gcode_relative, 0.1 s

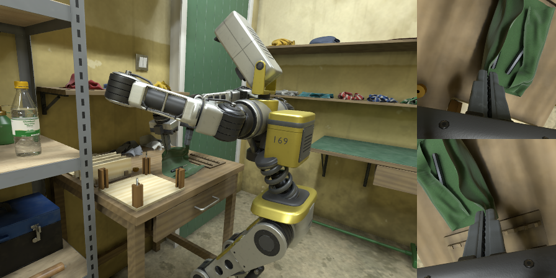R 429 -51 909, 0 26 -97, 99 -16 -4, 1. L 420 90 916, 1 -26 -97, -98 -18 4, 2. Base. Camera -298 791 1182, 57 -79 -22, -80 -59 6

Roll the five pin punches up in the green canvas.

T1 G91 G1 X-3.6 Y0.4 Z1.6 A0.0 B0.0 C0.0 S0.0
T2 G91 G1 X-4.1 Y-0.1 Z1.9 A0.0 B0.0 C0.0 S0.3
